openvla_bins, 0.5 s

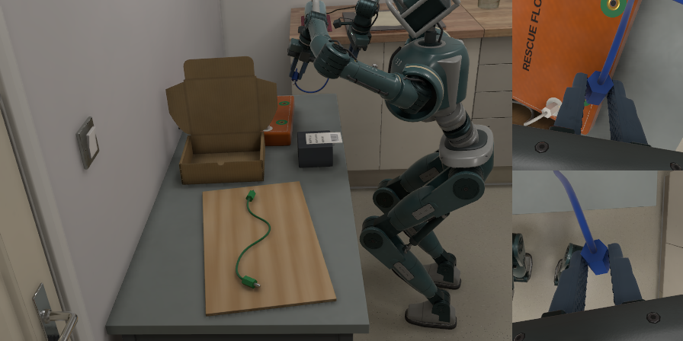R 349 -409 2167, -14 72 68, -12 -70 71, 22. L 140 -340 2077, -27 74 61, 96 24 14, 22. Base. Camera 1730, -7 -87 -49

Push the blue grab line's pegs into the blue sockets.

99 130 134 127 129 141 1 102 124 143 139 120 123 0 128 128 128
